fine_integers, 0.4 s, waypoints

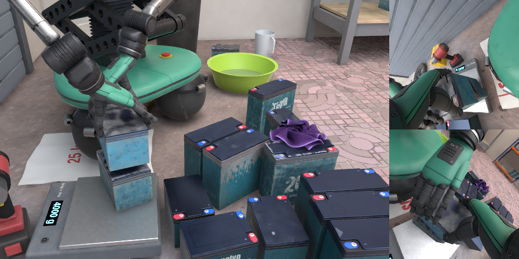R 357 -339 266, -7 -7 -100, 27 96 -8, 96, tips 18 14 127, 21 129 111, 2 121 122, -15 117 118, -37 122 87. L 290 -262 264, 26 2 -97, 36 92 12, 96, tips 9 -8 126, 24 -124 115, 4 -118 123, -14 -119 117, -37 -121 88. Camera 936 -777 671, -53 68 -50, 78 62 1
35690,-33885,26566,-4186,-30465,1151,9600,1752,1370,12706,2108,12936,11106,222,12113,12240,-1459,11684,11815,-3722,12202,8712,28968,-26175,26414,5563,28324,1061,9600,940,-811,12564,2417,-12375,11515,441,-11843,12274,-1389,-11927,11728,-3676,-12087,8795

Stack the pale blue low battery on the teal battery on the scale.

35815,-34221,26360,-4077,-30640,1145,8174,1634,4975,11983,2181,11663,11947,410,10634,12675,-1233,10425,12191,-3681,12171,8791,29131,-26313,26174,5145,28285,862,8326,930,-3911,12291,2359,-11331,12120,321,-10297,12645,-1725,-10229,12338,-3669,-12091,8791
